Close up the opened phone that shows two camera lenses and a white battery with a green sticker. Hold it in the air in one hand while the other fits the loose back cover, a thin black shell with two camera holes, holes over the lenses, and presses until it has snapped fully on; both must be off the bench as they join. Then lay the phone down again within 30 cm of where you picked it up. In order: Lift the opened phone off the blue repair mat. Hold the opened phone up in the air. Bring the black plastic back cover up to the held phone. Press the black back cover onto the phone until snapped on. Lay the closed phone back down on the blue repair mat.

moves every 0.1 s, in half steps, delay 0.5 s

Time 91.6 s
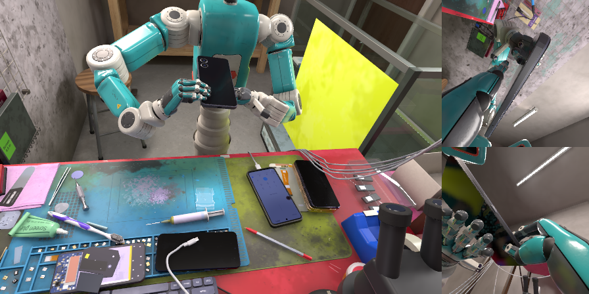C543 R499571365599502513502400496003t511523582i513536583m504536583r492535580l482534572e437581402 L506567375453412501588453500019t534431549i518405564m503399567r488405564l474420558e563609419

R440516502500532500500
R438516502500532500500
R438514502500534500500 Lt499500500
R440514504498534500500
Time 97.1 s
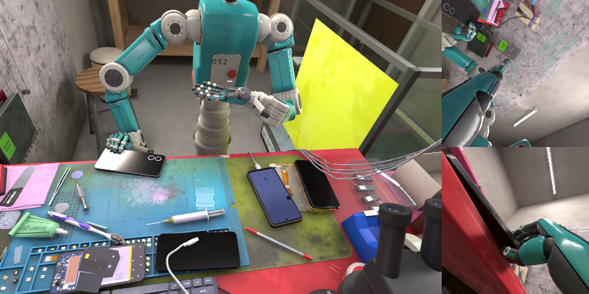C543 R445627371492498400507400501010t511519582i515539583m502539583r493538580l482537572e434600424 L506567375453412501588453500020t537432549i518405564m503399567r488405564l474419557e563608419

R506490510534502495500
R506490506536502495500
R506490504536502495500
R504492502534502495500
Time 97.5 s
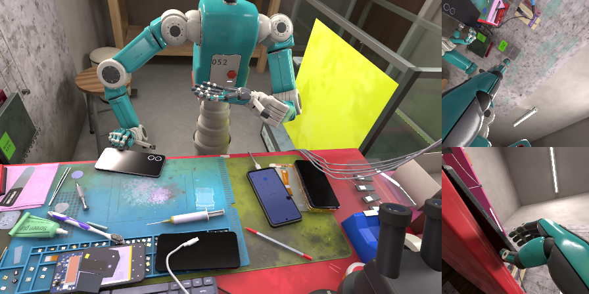C543 R445627375491504400506400496020t510516582i514546583m502546583r492545580l482546572e432599427 L506567375453412501588453500020t537432549i518405564m503399567r488405564l474419557e563609419

R504492502534500493500
R504490500536500493500
R504490498536502495500
R504490498534502495500
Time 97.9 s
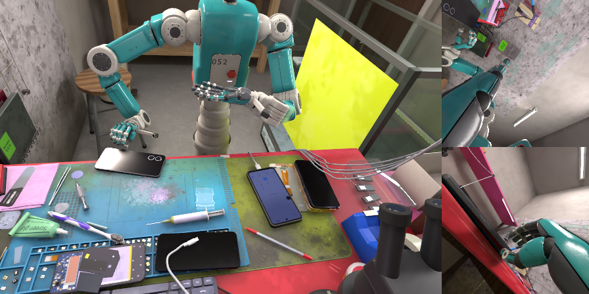C543 R446626377491529405502404471020t510516582i514546583m502546583r492545580l482547572e426591429 L506567375453412501588453499020t537432549i518405564m503399567r488405564l474419557e563609419

R504490498534502495500
R504492494534502495500
R503494484530500495500
R501494476524500495500
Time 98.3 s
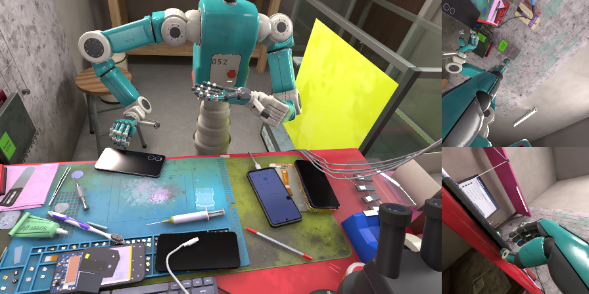C543 R447625377492553416497415447020t510516582i514546583m502546583r492545580l482547572e422582429 L506567375453412501588453500020t537432549i518405564m503399567r488405564l474419557e563609419

R501494470514498498500
R503496470504496500500
R505498470500496500500
R505498470500494500500
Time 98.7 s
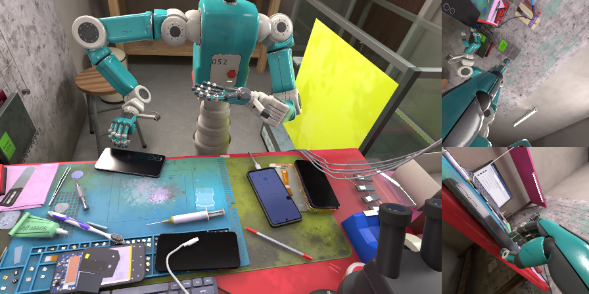C543 R448624376493573432493431427020t510516582i514546583m502546583r492545580l482547572e421573429 L506567375453412501588453500020t537432549i518405564m503399567r488405564l474419557e563609419

R503498470500494500500t501502500
R503498472498496500500
R503498482498498500500
Rt501502501
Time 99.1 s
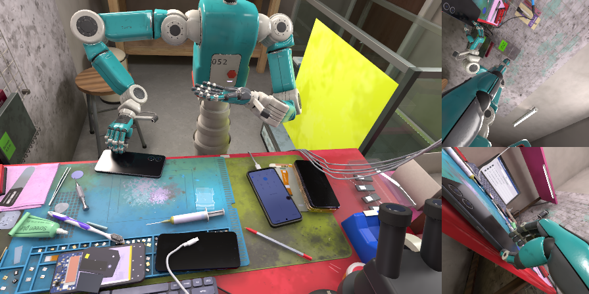C543 R448624370495579438494438422021t510515582i514546583m502546583r492545580l482547572e421570429 L506567375453412501588453500020t537432549i518405564m503399567r488405564l474419557e563609419

hold
Rt501503500
hold
R498492514494500502500t501491500i500511500m500511500r500511500l500511500
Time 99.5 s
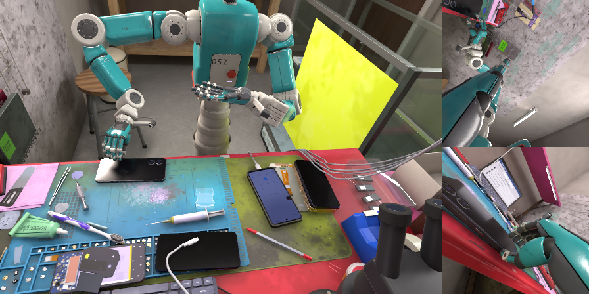C543 R448624363498578438497438422020t509515582i514546583m502546583r492545580l482547572e421573427 L506567375453412500588453500020t537432549i518405564m503399567r488405564l474419557e563609419

R493478534482500501500t502488500l501510500
R491470544472500501500t501490500l501507500
R491468540468500501500t500496500l500502500
R491470534464498501500t499499499l500501500
R493470530464498503500
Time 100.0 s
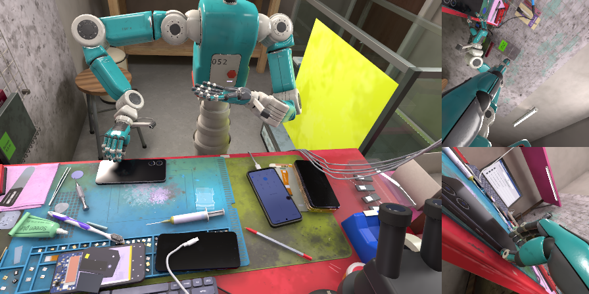C543 R448624363498578438497438422020t510516583i514546583m502546583r492546580l482547572e421573427 L506567375453412500588453500020t537432549i518405564m503399567r488405564l474419557e563609419

R493470526464500503500
R491470526464500501500
R493478522470500501500
hold
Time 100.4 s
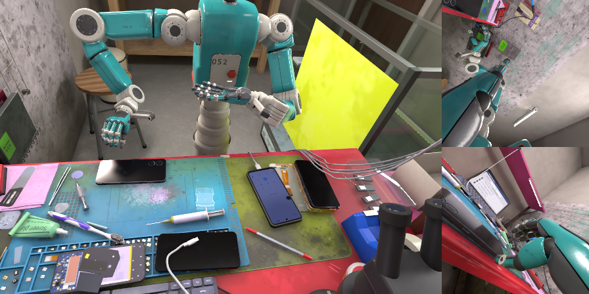C543 R446617371497564423497423436041t511505583i514556583m502557583r492556580l482557572e421569429 L506567375453412501588453500020t537432549i518405564m503399567r488405564l474419557e563609419

R502496504
hold
hold
R500498502
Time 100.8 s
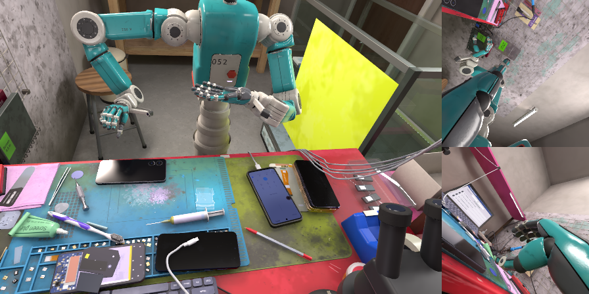C543 R444611376497542409499409458041t510505582i514557583m502557583r492556580l482558572e421570430 L506567375453412501588453499020t537432549i518405564m503399567r488405564l474419557e563609419

hold
hold
hold
hold
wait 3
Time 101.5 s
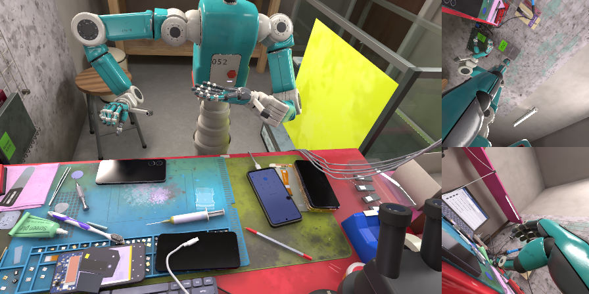C543 R444610376497539408499408461041t510505582i514557583m502557583r492556580l482558572e421570430 L506567375453412501588453500020t537432549i518405564m503399567r488405564l474419557e563609419

hold
hold
hold
hold
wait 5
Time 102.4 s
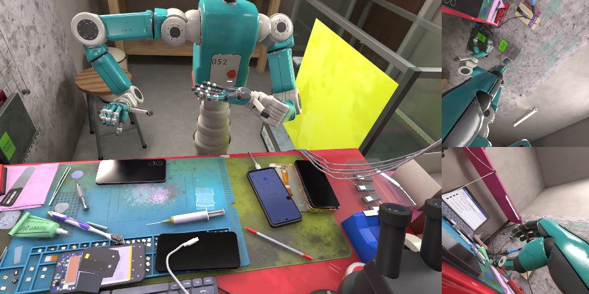C543 R444610376497539408499408461041t510505582i514557583m502557583r492556580l482558572e421570430 L506567375453412501588453500020t537432549i518405564m503399567r488405564l474419557e563609419

done
